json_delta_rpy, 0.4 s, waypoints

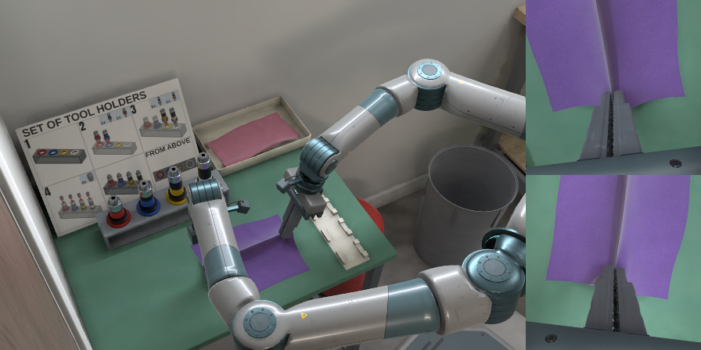R 554 277 54, 9 28 -96, 95 -31 0, 3. L 617 470 50, 0 0 -100, -95 31 0, 3. Base. Camera -51 960 1366, 46 -45 -77, -70 -72 1

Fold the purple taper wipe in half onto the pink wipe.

{"right": {"position": {"x": 0.1, "y": -0.6, "z": 74.8}, "rotation": {"roll": -0.1, "pitch": 0.1, "yaw": 0.0}, "grip": 0.04}, "left": {"position": {"x": 1.3, "y": 1.1, "z": 74.6}, "rotation": {"roll": 0.1, "pitch": 0.1, "yaw": 0.0}, "grip": 0.05}, "base": {"forward": 0.0, "left": 0.1, "turn_left": 0.0}}
